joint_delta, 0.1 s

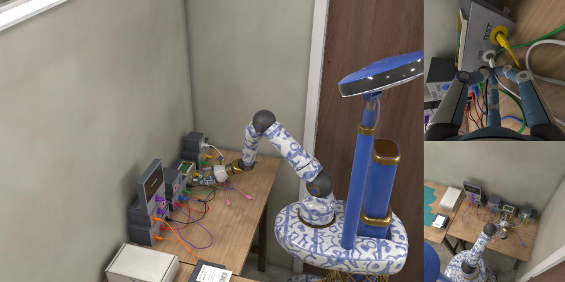R joints 23 45 -12 119 135 57 31, 613 -192 872, 90 8 -44, -44 16 -88, 0, tips 0 -9 145, 10 4 146, -5 1 147. Torso joints 507. Base. Camera 140 1453 2189, 20 -82 -54, -98 -21 -4

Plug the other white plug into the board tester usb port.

R511515508496509530501499t500505497i489495494m512495492 B500500500
